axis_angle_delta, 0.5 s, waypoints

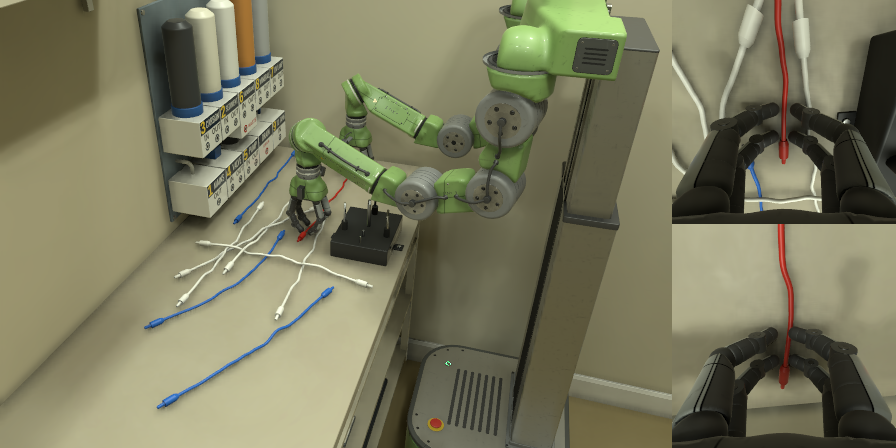R 505 -244 835, 0 0 -100, 99 -12 0, 11, tips 18 -14 147, 18 13 146, -18 13 146, -18 -14 146. L 536 88 835, 0 0 -100, -99 13 0, 11, tips 18 14 146, 18 -13 146, -18 -14 146, -18 13 146. Base. Camera 86 1354 1691, 24 -81 -54, -96 -29 1

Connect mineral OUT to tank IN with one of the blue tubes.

right position: 1.0 1.3 3.0; rotation: -0.02 -0.89 0.45 1.0; gripper: 1.1; thumb: 0.0 0.1 0.0; index: 0.0 0.1 0.0; middle: 0.0 0.0 0.0
left position: 0.4 -1.6 3.0; rotation: -0.48 -0.77 0.43 1.2; gripper: 1.1; thumb: 0.0 0.0 0.0; index: 0.0 0.0 0.0; middle: 0.0 -0.1 0.0; ring: 0.0 0.1 0.0
base: 0.0 0.0 0.0
